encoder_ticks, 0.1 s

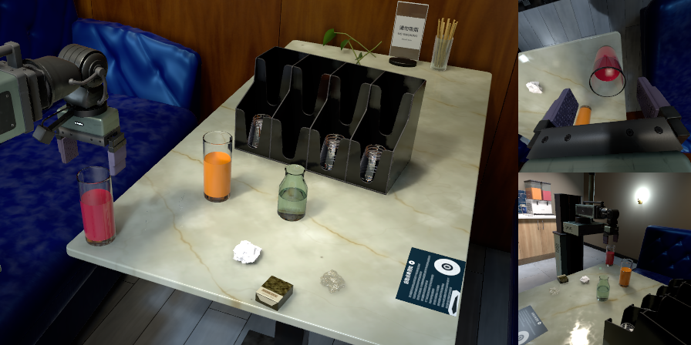R joints 10 5 5 0 -90 -10, 453 -75 185, 0 0 -100, 0 100 0, 94. Torso joints 648. Base. Camera -345 -692 752, 81 29 -51, 37 -93 5
2167,5,5,2047,1026,1930,94,648,0,0,2048

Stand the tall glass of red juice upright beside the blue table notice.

2167,5,5,2047,1026,1930,94,623,0,0,2048
